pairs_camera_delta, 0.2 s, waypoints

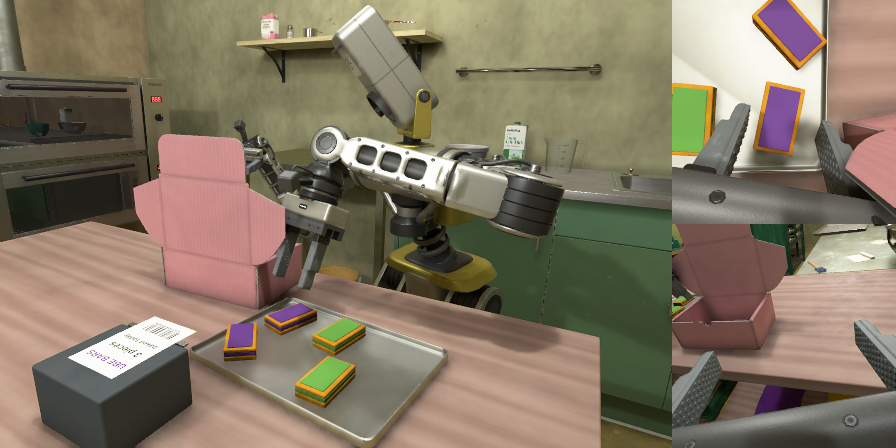R -287 -150 1179, -21 40 -89, -98 -14 17, 110. L -68 80 700, -31 95 -3, -68 -21 70, 55. Base. Camera 1201, 1 -96 -27

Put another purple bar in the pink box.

R: position x=+0 y=+0 z=+0 | L: position x=+4 y=+3 z=+3 grip=-3 | base forward=+0 left=+0 turn_left=+0.0
